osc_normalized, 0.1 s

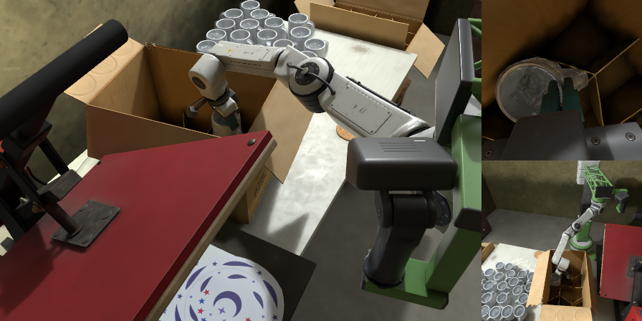R 869 -400 161, -17 -22 -96, -79 61 0, 8. Camera 508 482 1029, 25 -63 -74, -95 -30 -6

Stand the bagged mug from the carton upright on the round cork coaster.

[0.000, 0.000, 0.104, 0.000, 0.000, 0.000, 1.00]
